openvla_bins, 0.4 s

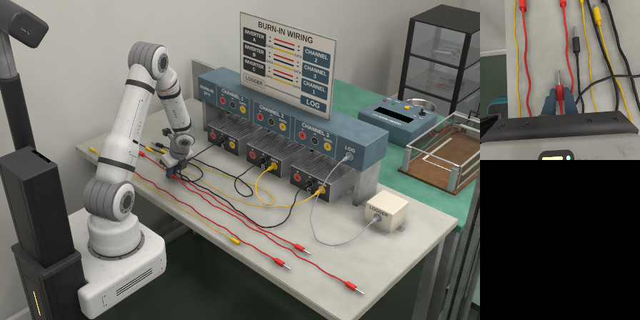R -253 51 2092, -29 61 73, 71 -37 60, 14. Camera 1173, -1 -85 -53

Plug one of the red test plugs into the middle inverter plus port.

150 101 115 116 168 143 0
